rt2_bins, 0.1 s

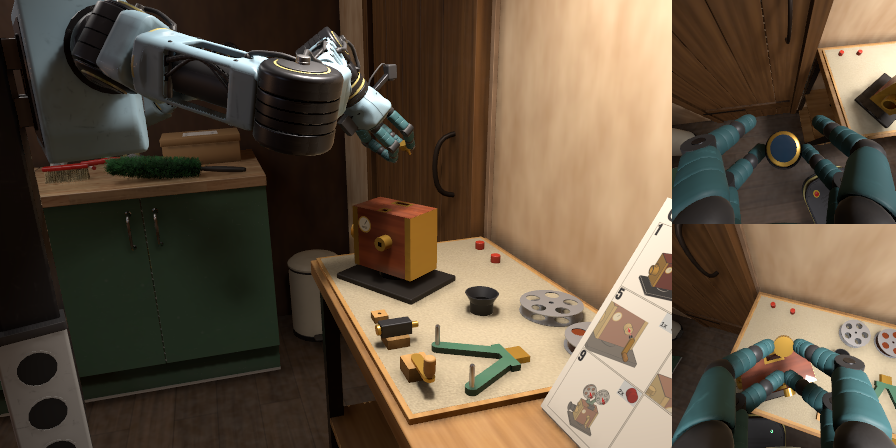R 522 -213 272, 64 0 -76, 0 -100 0, 17, tips 19 -17 131, 19 16 131, -19 6 127, -19 -6 127. L 523 225 270, 58 -28 -77, -42 -91 1, 57, tips 19 37 131, 19 -37 131, -19 -26 132, -19 26 132. Base. Camera -69 -1017 456, 47 83 -31, 86 -51 -5

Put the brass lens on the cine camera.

0 128 128 128 128 128 128 251 128 128 128 128 128 128 128 128 128 128 128 128 128 128 128 128 128 128 124 128 128 128 128 128 128 128 128 128 128 128 128 127 131 129
